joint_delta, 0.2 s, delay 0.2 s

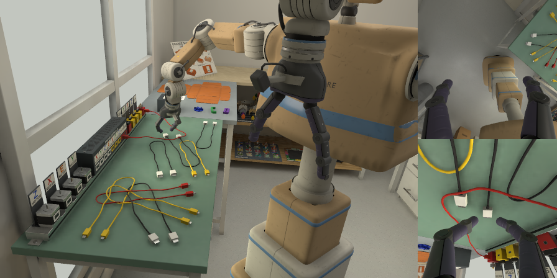R joints 78 96 -119 101 -54 -31 101, 147 -678 40, -6 -43 -90, 99 -13 0, 32, tips 0 -25 146, 0 24 146. L joints 140 13 -120 97 -68 46 -100, 377 161 363, 0 0 -100, 0 -100 0, 126, tips 0 75 146, 0 -74 147. Torso joints 555. Base. Camera 749 447 583, -54 -73 -42, -81 58 5

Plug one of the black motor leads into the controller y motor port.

R461454460461576512514500t500500500i500500500 L500500501501500500501500 B500500500
